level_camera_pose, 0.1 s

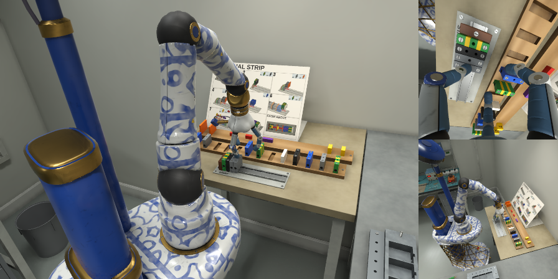R 69 602 929, 5 100 5, 60 -7 79, 69, tips 0 -42 147, 37 21 147, -36 21 146. Base. Camera 675, -5 51 86, 100 9 0
R517650482505600505560493579069t500500500i500500500m500500500 B500500500

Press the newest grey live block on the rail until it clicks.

R517654482504600506560493580068
